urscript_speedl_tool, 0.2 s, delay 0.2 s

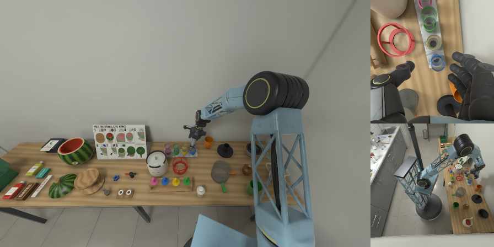R 55 758 637, -22 97 6, 24 0 97, 85, tips 0 -55 176, 30 54 178, 0 53 178, -30 54 178. Base. Head 22 41. Camera 932, 0 66 75, 100 0 0

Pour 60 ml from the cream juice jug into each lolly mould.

speedl(in_tool([-0.163, 0.040, -0.064, -0.33, 0.22, 1.13]), a=5)
rq_move(62)
set_thumb([0.000, -0.017, 0.000])
set_index([0.000, 0.017, 0.000])
set_middle([0.000, 0.017, 0.000])
set_ring([0.000, 0.017, 0.000])
set_base([0.000, 0.000, 0.00])
set_head([0.00, 0.00])
